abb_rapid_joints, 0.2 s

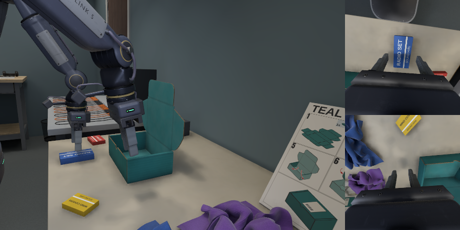R joints 15 27 26 106 -45 51 36, 477 -201 147, 17 0 -99, 0 100 0, 32. L joints -44 43 -38 117 10 35 7, 380 121 60, -5 0 -100, -4 100 0, 78. Torso joints 509. Base. Camera 321 -686 350, 47 85 -23, 88 -47 4
T_ROB_R: MoveAbsJ [14.6,27.1,26.2,106.1,-44.5,50.7,35.7], vmax, fine, tool0;
T_ROB_R: g_MoveTo 32.3;
T_ROB_L: MoveAbsJ [-44.0,42.6,-37.7,117.1,10.2,34.9,6.7], vmax, fine, tool0;
T_ROB_L: g_MoveTo 78.2;
Set_torso [508.9];
Set_base [0.0,0.0,0.0];

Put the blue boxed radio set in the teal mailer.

T_ROB_R: MoveAbsJ [14.6,27.2,26.2,106.0,-44.5,50.8,35.8], vmax, fine, tool0;
T_ROB_L: MoveAbsJ [-41.2,45.8,-35.5,117.0,11.6,31.5,6.0], vmax, fine, tool0;
